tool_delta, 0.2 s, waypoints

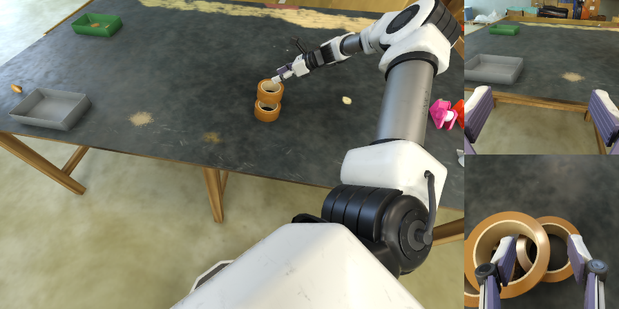R 189 513 742, -68 66 33, 44 0 90, 56. L -561 388 182, 5 7 100, 100 1 -5, 96. Camera 637, 0 83 56, 100 0 0

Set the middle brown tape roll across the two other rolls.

R516501450500500500540 L500500500500500500500
